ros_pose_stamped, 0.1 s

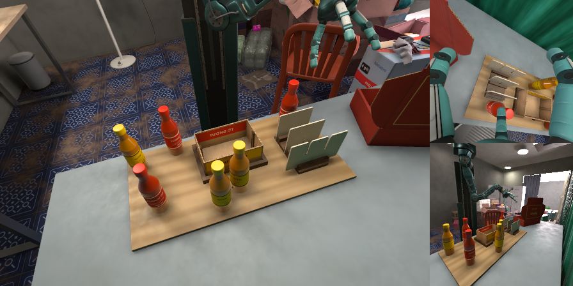R 340 393 1104, 75 18 -63, 27 -96 5, 148, tips 0 -84 153, 73 42 153, -73 42 153. Base. Camera 913 137 1398, -65 -12 -75, -8 99 -8
pose: {position: {x: 0.3396, y: 0.3934, z: 1.1042}, orientation: {x: -0.894, y: -0.132, z: -0.426, w: 0.038}}
gripper: {position: 0.1478}
thumb: {thumb_x: 0.0000, thumb_y: -0.0842, thumb_z: 0.1525}
index: {index_x: 0.0727, index_y: 0.0420, index_z: 0.1526}
middle: {middle_x: -0.0727, middle_y: 0.0420, middle_z: 0.1526}
base: {forward: 0.0000, left: 0.0000, turn_left: 0.000}

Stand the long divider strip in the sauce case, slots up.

pose: {position: {x: 0.3361, y: 0.3936, z: 1.1054}, orientation: {x: -0.893, y: -0.132, z: -0.428, w: 0.037}}
base: {forward: -0.0003, left: 0.0000, turn_left: 0.000}
